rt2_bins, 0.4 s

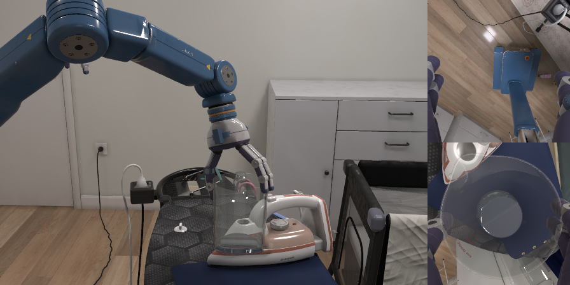R 497 -574 1079, -3 -35 -94, 34 -89 32, 110, tips 0 -62 146, 12 66 147, -12 64 147. L 547 224 1241, 0 0 -100, 0 -100 0, 126, tips 0 75 145, 12 -74 147, -12 -74 147. Camera -176 -1224 1472, 65 70 -30, 73 -68 1

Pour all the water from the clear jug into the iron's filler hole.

0 120 118 109 111 146 113 64 128 128 128 128 128 128 128 128 128 128 128 128 128 128 128 0 128 128 128 128 128 128 128 128 128
